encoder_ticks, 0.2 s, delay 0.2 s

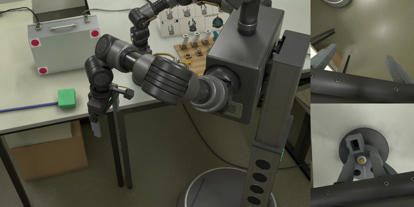R joints 84 21 -113 71 -64 3 -107, 591 -229 92, 0 0 -100, 93 -36 0, 33. L joints -3 135 12 122 -67 41 137, 359 456 483, 0 0 -100, 0 100 0, 110. Torso joints 772. Base. Camera -198 1213 1494, 31 -63 -71, -91 -42 -3
3003,2285,761,2852,1314,2079,830,33,2011,3588,2189,3436,1285,2511,3608,110,772,0,0,2048

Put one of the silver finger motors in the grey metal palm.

3023,2295,768,2881,1296,2080,844,34,2012,3587,2188,3437,1285,2512,3608,110,772,0,0,2048
